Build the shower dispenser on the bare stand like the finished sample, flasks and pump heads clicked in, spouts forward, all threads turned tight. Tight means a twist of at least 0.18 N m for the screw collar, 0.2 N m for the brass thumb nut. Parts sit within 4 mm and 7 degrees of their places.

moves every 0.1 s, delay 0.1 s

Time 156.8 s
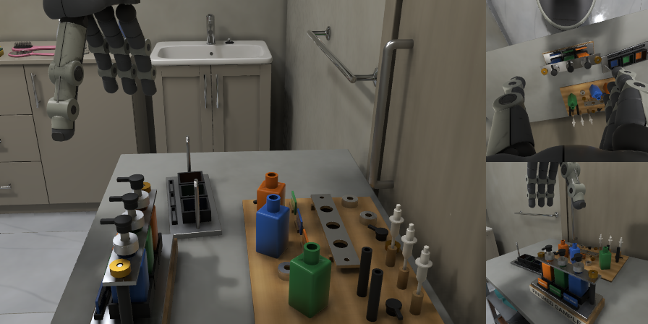C525 R454547403500600500523500597152t500408676i530590678m500590678r470590678e371426414

hold
B505500500
B514500500
B522500500
B520500500
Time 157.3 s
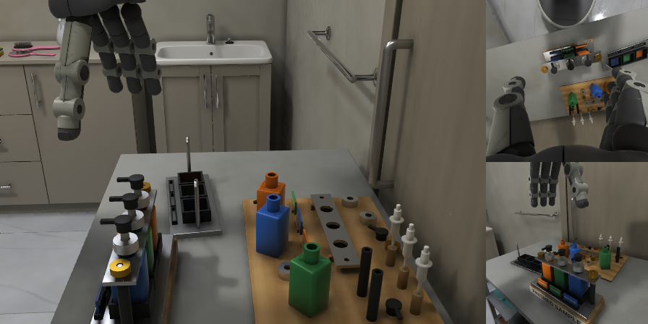C525 R457547402500600500523500597152t500408676i530590678m500590678r470590678e373426413

hold
hold
hold
hold
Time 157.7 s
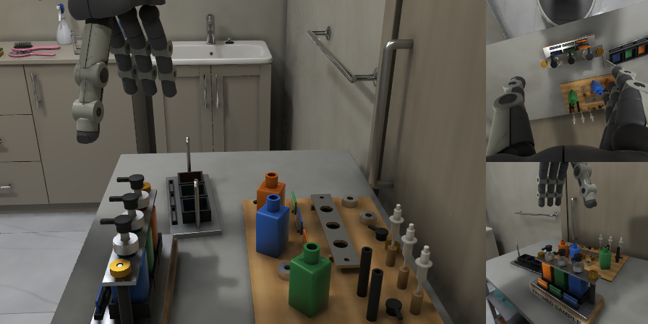C525 R461547401500600500523500597152t500408676i530590678m500590678r470590678e378426412

hold
hold
hold
R500501500
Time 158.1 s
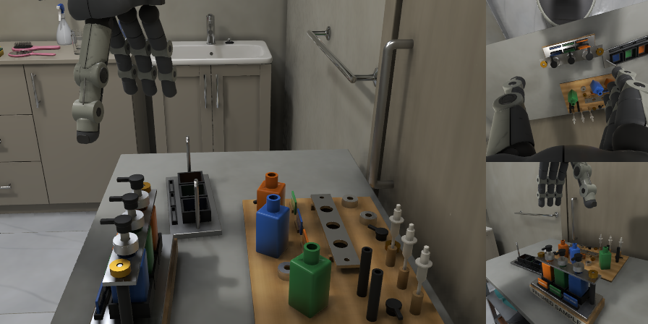C525 R461547401500600500523500597152t500408676i530590678m500590678r470590678e378426412

R501506500e500506500
R500514500e500514500
R499521500e500520500
R500525500e502522499
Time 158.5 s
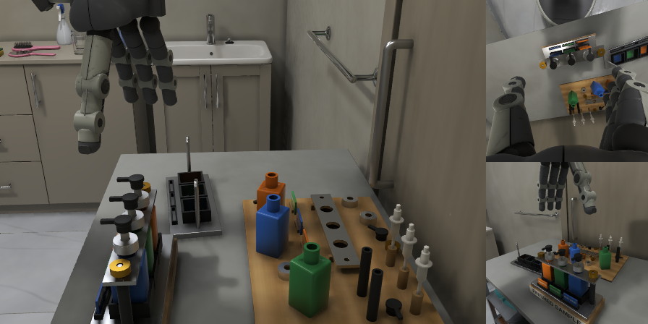C525 R462552401500600500523500597152t500408676i530590678m500590678r470590678e378429412

R500525500e502522499
R500523500e501521500
R499520500e500520500
R499518500e499519500
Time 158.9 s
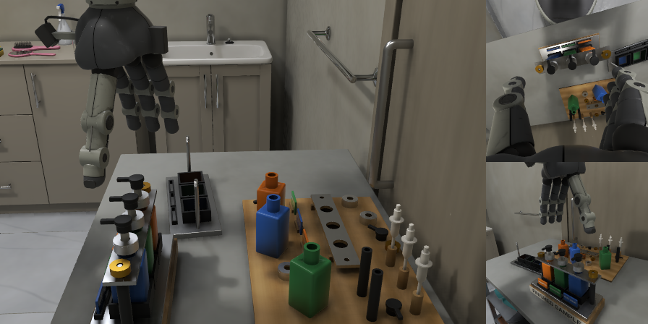C525 R462563401500600500523500597152t500408676i530590678m500590678r470590678e379439412

R500514499e497519501
R500507500e497513502
hold
hold
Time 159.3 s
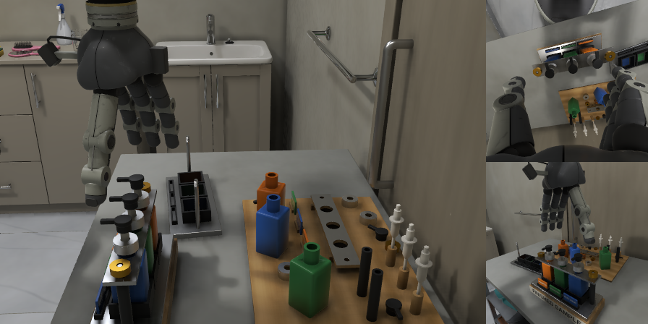C525 R461567401500600500523500597152t500408676i530590678m500590678r470590678e378446412

hold
hold
hold
Ri500505498r500505498
Ri500516492r500516492
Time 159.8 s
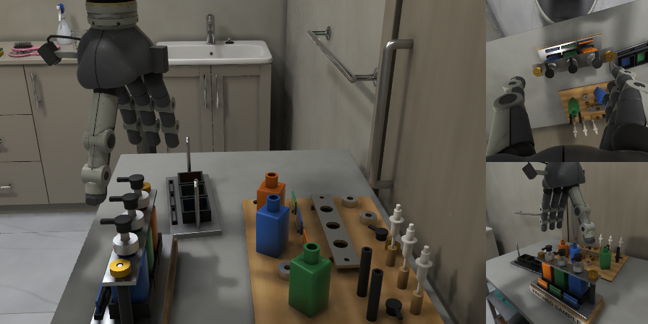C525 R461567401500600500523500597152t500408676i530590678m500590678r470590678e378446412

Ri500522488r500522488
Ri500523486r500523486
Ri500516489r500516489
Ri500513490r500513490
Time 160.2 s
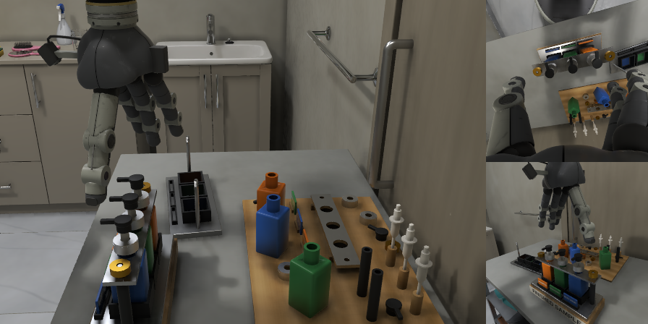C525 R461567401500600500523500597152t500407676i530614666m500590678r470614666e378446412

Ri500509493r500509493
hold
Rt500504500m500497500
R503500503500501500500t500512500m500489500
R506500506500503500500m500488500
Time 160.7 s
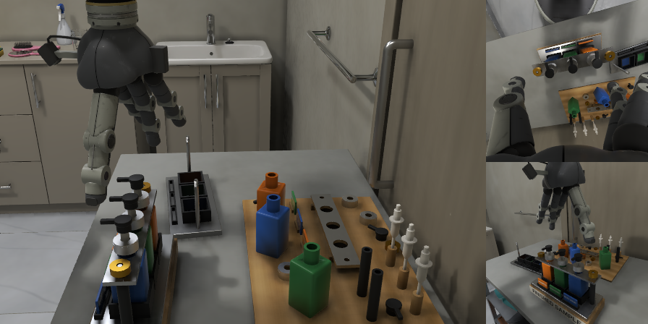C525 R461567401500600500523500597152t500408676i530625657m500589678r470625657e378446412

R513500514501508500500t500510499m500489499
R521500523501512500500t500508499m500490499
R527500530501515500500t500507500m500489500
R531501534501517499500t500507500m500488500
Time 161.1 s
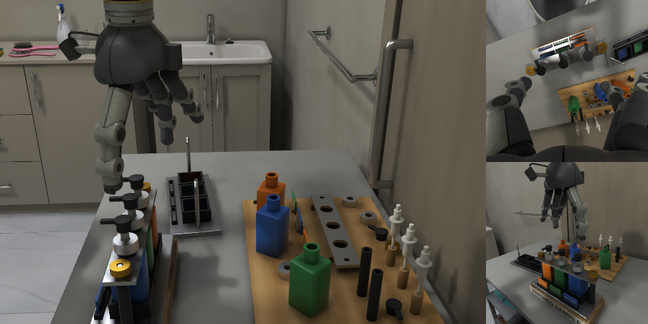C525 R467567407500600501534499594130t500421676i530625657m500574678r470625657e383447412

R533500536501518499500t500507500m500488500
R534500538501519499500t500507500m500488500
R535500539501520498500t500508500m500488500
R534501538502520498500t500508500m500488500
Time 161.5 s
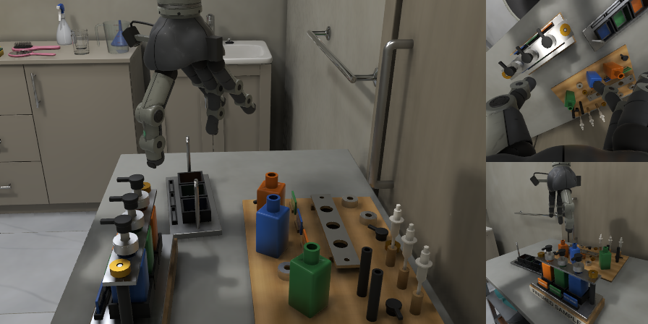C525 R482567423501600502559498581108t500429676i530625657m500560678r470625657e395451412

R534502538502519498500t500509500m500488500
R534505537501519498500t500509500m500488500
R535515538501520498500t500510500m500488500
R535526538501520498500t500510500m500488500
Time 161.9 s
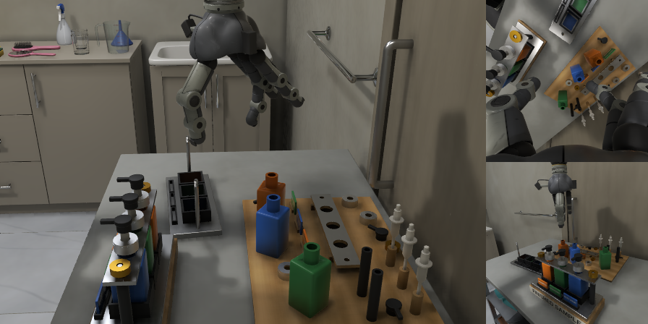C525 R497568440503600502580496559085t500438676i530625657m500546678r470625657e409456417

R535535538501519498500t500510500m500488500
R535540537501519497500t500509500m500488500
R533542536501519497500t500511500m500488500
R531542534501518497500t500512500m500488500
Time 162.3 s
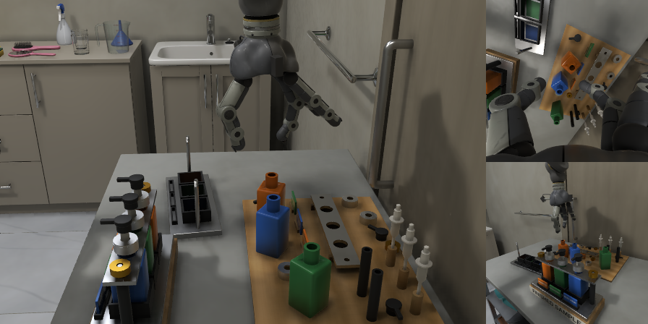C525 R513583457505600502594495532060t500449676i530625657m500532678r470625657e426469426

R527542529500515497500t500512500m500489500
R522541523500512498500t500513500m500495500
R516537516501508498500t500513500m500496500
R510533509501505498500t500513500
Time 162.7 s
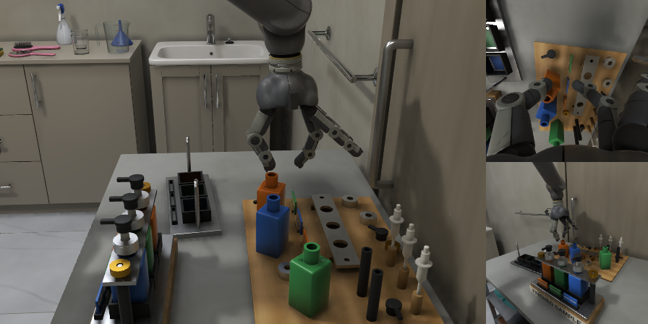C525 R525601470507600500599493509035t500462676i530625657m500519678r470625657e439486438

R505526503t500513500m500498500
R502519500t500504499m500495499
R500512499500500499500t500515494i500497502m500477490r500497502
R500506499t500506499i500500499m500501500r500500499
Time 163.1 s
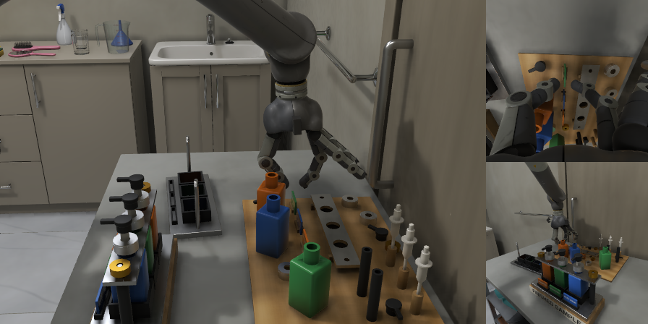C525 R528613473508600500600492504019t500475676i530625657m500517678r470625657e443494441

Rt500513496i500499501m500486494r500499501
Rt500497503i500502498m500512505r500502498
Rt500498502
hold
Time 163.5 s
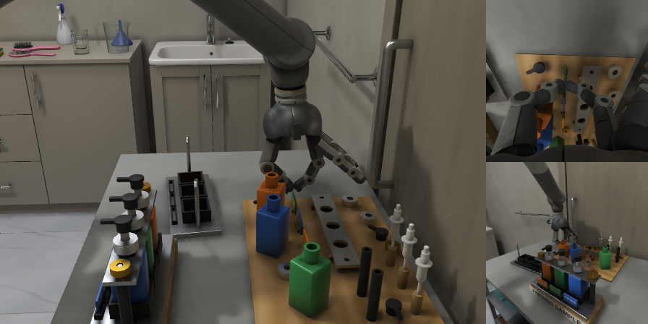C525 R528615473509600500600491504000t500484674i530625657m500506674r470625657e443494441

R500500500i500504496r500504496
Ri500505496r500505496
Rm500501500
Ri500504496r500504496
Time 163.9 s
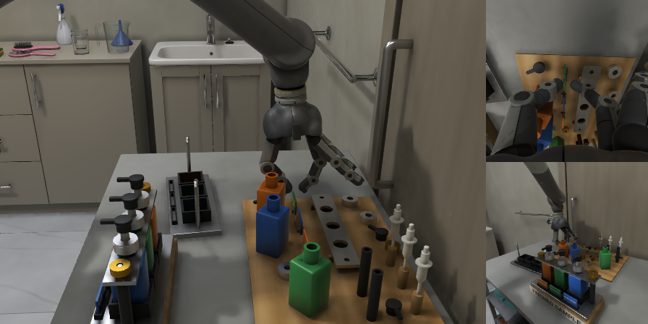C525 R528615473509600500600491504012t500481676i530621660m500516678r470621660e443494441

hold
Ri500501499r500501499
R500501500
R499507500
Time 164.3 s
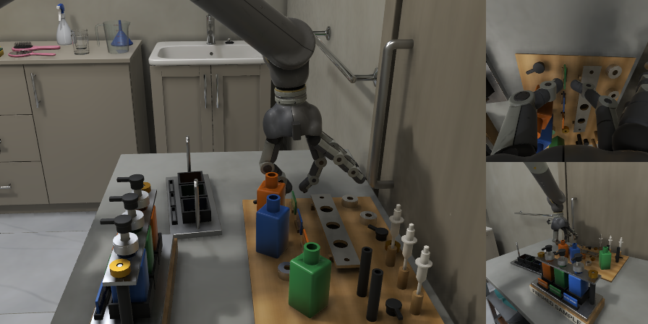C525 R528615473509600500600491504013t500481676i530625657m500517678r470625657e443494441

R498513500
R499514500
R500510500
R500504500
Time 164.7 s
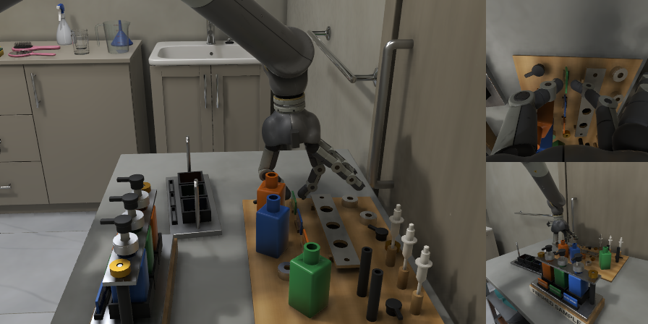C525 R527619473509600500600491504013t500481676i530625656m500517678r470625656e444496442

hold
hold
R500500500t500505500m500495500
hold
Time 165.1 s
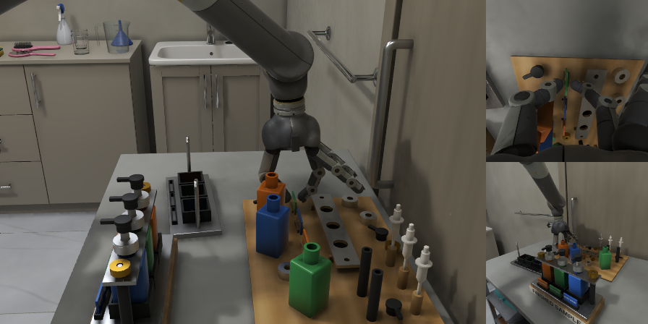C525 R527620473509600500600491504013t500481676i530625656m500517678r470625656e445497442

Rm500495500
Rt500505500m500494500
Rt500505500m500495500
Rt500505500m500495500
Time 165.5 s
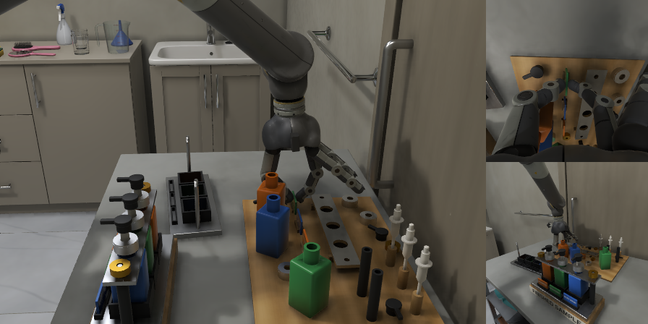C525 R527620473509600500600491504002t500486676i530625656m500511679r470625656e445497442

Rt500502498i500498501m500495497r500498501
Rt500505497i500494505m500489494r500494505
Rt500508496i500493506m500484492r500493506
Rt500509496i500492506m500486493r500492506
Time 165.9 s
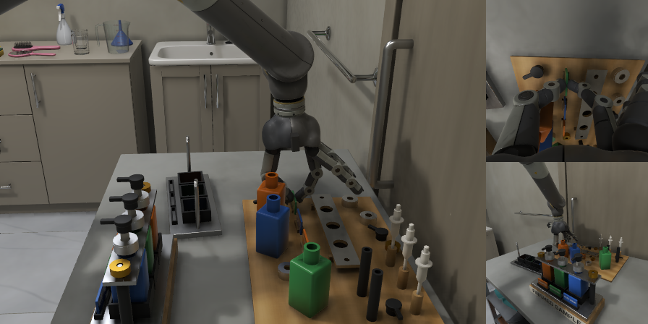C525 R527620473509600500600491504000t500487676i530622659m500509678r470622659e445497442

R500497500i500492506m500486494r500492506
R500491500i500492506r500492506
R498479500i500492505r500492505
R493463500500499500500i500492505r500492505
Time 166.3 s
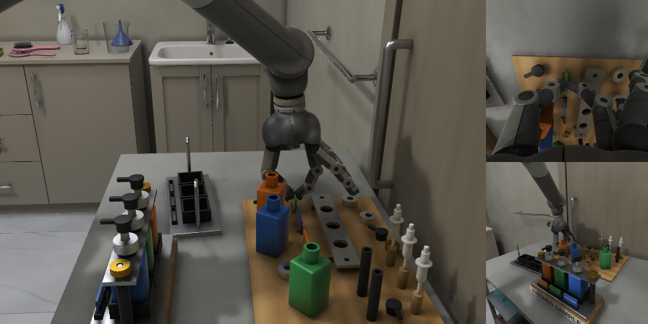C525 R527618473509600500600491504000t500487675i530612667m500509678r470612667e444496442

R482453501i500492505r500492505
R465453503500498499500i500492505r500492505
R451463504500497498500i500492505r500492505
R442477504500497498500i500492504r500492504
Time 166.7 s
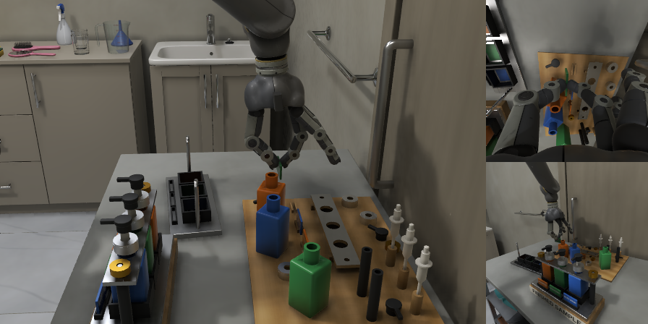C525 R516599474511599501599489507000t500487675i530603672m500509678r470603672e434481440

R439490504500497499500
R438497505500497499500
R438503505500497498500i500497501r500497501
R438509505500497498500
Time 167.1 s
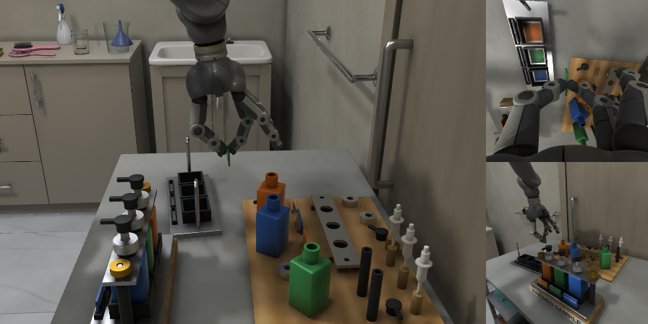C525 R490594476515599502598485511000t500487675i530596676m500509678r470596676e416464438

R443519505500497499500
R453531504500498499500
R465537503500498499500
R479533502
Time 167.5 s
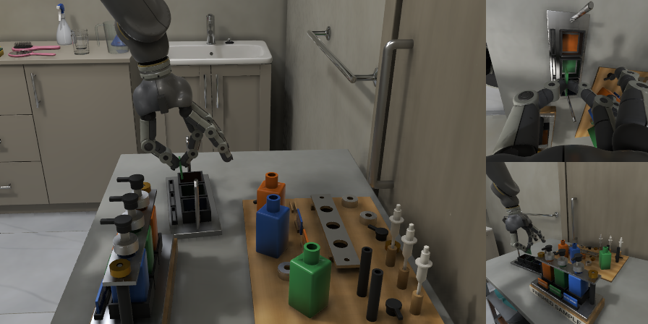C525 R467605478518598503597482515000t500487675i530594676m500509678r470594676e405458440

R491523500
R498512499
R500505500
hold
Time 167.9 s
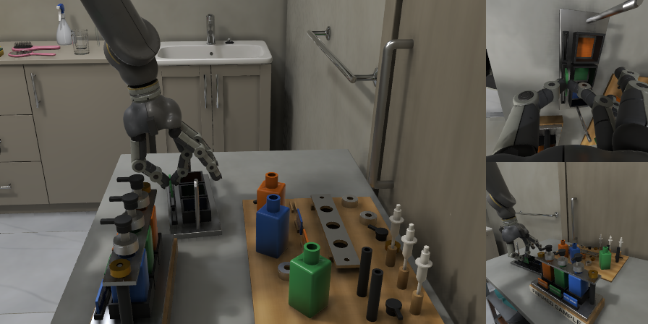C525 R463613478518598503597482516000t500487675i530594676m500509678r470594676e408461446

hold
hold
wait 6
R500504499501500499500
R499508499501500498500
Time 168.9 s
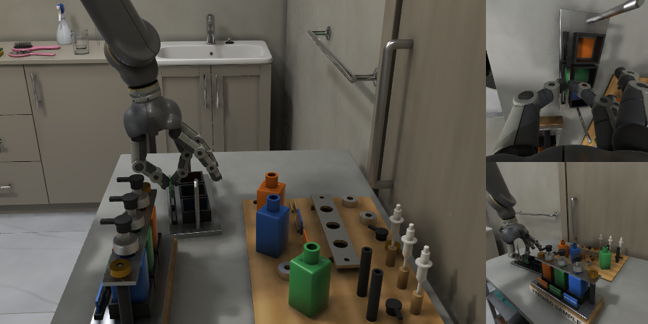C525 R463614479518598503597482516000t500487675i530594676m500509678r470594676e408462446

R499508500
R499506500
R500505499
R500505499
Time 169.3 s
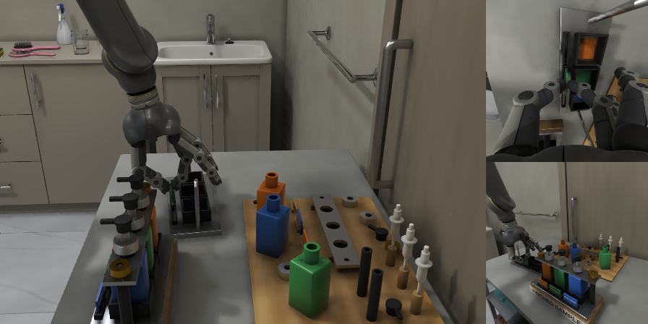C525 R463617479520598504597480516000t500487675i530594676m500509678r470594676e409463448

R500503500
hold
R500500500
hold
hold
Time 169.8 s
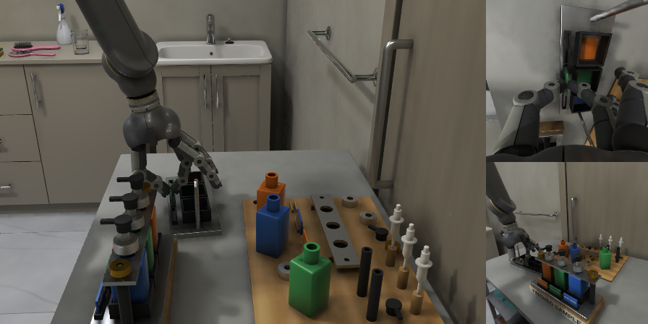C525 R463618478520598504597480516000t500487675i530594676m500509678r470594676e410464449

R498500500t500507497m500490495
R497500499t500502499m500496499
Rt500499500m500501500
Rt500498500m500502500
R503498501t500497500m500503500
